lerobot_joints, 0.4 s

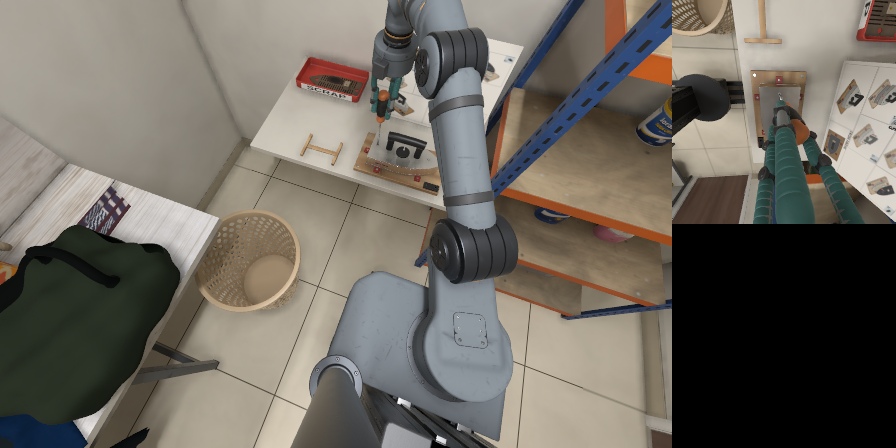R joints -14 -17 56 46 -28 94 -132, 634 290 221, 0 0 -100, 71 70 0, 38. Torso joints 869. Base. Camera -6 190 829, 37 14 -92, 36 -93 0
{"j1.pos": -14.1, "j2.pos": -16.8, "j3.pos": 55.7, "j4.pos": 46.0, "j5.pos": -28.3, "j6.pos": 93.8, "j7.pos": -131.9, "grip.pos": 30, "t1.pos": 868.8, "forward.pos": 0.0, "left.pos": 0.0, "turn_left.pos": 0.0}

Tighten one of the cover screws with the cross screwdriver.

{"j1.pos": -17.0, "j2.pos": -12.6, "j3.pos": 55.9, "j4.pos": 46.2, "j5.pos": -28.2, "j6.pos": 93.8, "j7.pos": -80.2, "grip.pos": 19, "t1.pos": 868.5, "forward.pos": 0.0, "left.pos": 0.0, "turn_left.pos": 0.0}
